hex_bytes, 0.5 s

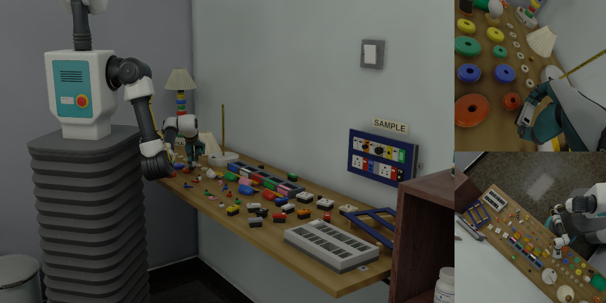R -157 625 2068, 0 100 0, 19 0 98, 43, tips 15 16 124, 23 74 125, 6 74 125, -10 40 61, -21 39 55. Base. Camera 682, 0 27 96, 100 1 0

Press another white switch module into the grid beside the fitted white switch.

8037AD64D81B805803B5780080080080080080080080080080280D7CE7F58077E0803803800
